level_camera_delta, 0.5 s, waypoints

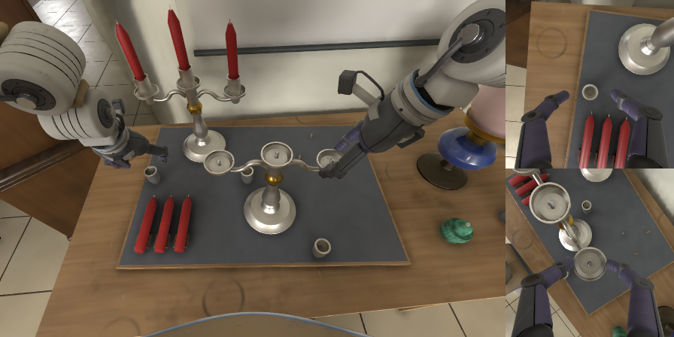R 140 320 254, -31 93 20, 55 1 83, 49, tips 0 -33 146, 0 33 146. L -253 433 334, -8 93 37, 98 0 20, 65, tips 0 41 146, 0 -40 147. Base. Head -1 54. Camera 529, 0 81 59, 100 0 0

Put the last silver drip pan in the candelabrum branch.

R500500500500500500485t500510498i500487497 L500516501500500500490t500495500i500505500
